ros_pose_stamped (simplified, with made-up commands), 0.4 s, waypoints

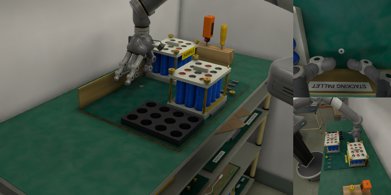R 743 209 68, 0 0 -100, -39 92 0, 22, tips 0 -24 158, 30 125 157, 0 20 160, -30 124 157. Base. Camera -393 843 623, 77 -45 -45, -50 -87 2
pose: {position: {x: 0.7434, y: 0.2088, z: 0.0682}, orientation: {x: 0.200, y: -0.980, z: -0.001, w: 0.001}}
gripper: {position: 0.0216}
thumb: {thumb_x: 0.0000, thumb_y: -0.0245, thumb_z: 0.1580}
index: {index_x: 0.0303, index_y: 0.1250, index_z: 0.1565}
middle: {middle_x: 0.0000, middle_y: 0.0204, middle_z: 0.1600}
ring: {ring_x: -0.0303, ring_y: 0.1243, ring_z: 0.1572}
base: {forward: 0.0000, left: 0.0000, turn_left: 0.000}

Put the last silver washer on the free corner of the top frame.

pose: {position: {x: 0.7439, y: 0.2086, z: 0.0350}, orientation: {x: 0.199, y: -0.980, z: 0.000, w: -0.001}}
gripper: {position: 0.0166}
thumb: {thumb_x: 0.0000, thumb_y: -0.0232, thumb_z: 0.1575}
index: {index_x: 0.0303, index_y: 0.1240, index_z: 0.1575}
middle: {middle_x: 0.0000, middle_y: 0.0183, middle_z: 0.1595}
ring: {ring_x: -0.0303, ring_y: 0.1246, ring_z: 0.1579}
base: {forward: 0.0001, left: 0.0000, turn_left: -0.001}
